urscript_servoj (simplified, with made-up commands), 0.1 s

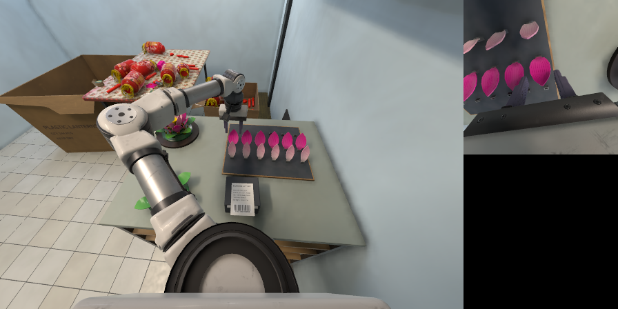R joints -46 103 94 93 77 85 -41, 786 -7 97, 1 -1 -100, 9 100 -1, 52. Torso joints 582. Base. Head 0 50. Camera 247 0 569, 64 0 -77, 0 -100 0
servoj([-0.8031, 1.7998, 1.6420, 1.6185, 1.3425, 1.4789, -0.7085])
rq_move(135)
set_torso([0.582])
set_base([0.000, 0.000, 0.0000])
set_head([0.0004, 0.8738])

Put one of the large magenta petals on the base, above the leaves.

servoj([-0.7955, 1.7839, 1.6676, 1.6175, 1.3586, 1.4677, -0.7200])
